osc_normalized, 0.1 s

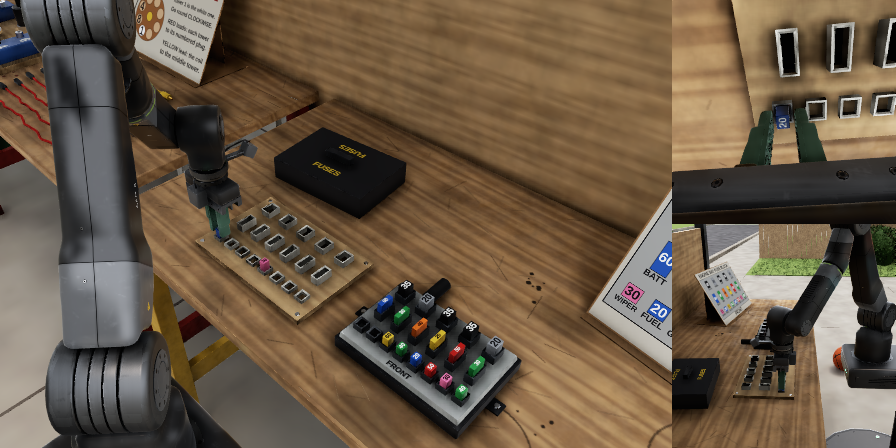R 422 296 42, 0 0 -100, -1 -100 0, 20. Base. Camera -56 -493 795, 55 54 -64, 70 -72 -1

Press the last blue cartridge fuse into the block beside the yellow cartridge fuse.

[0.000, 0.000, 0.000, 0.000, 0.000, 0.000, 1.00, 0.000, 0.000, 0.000]
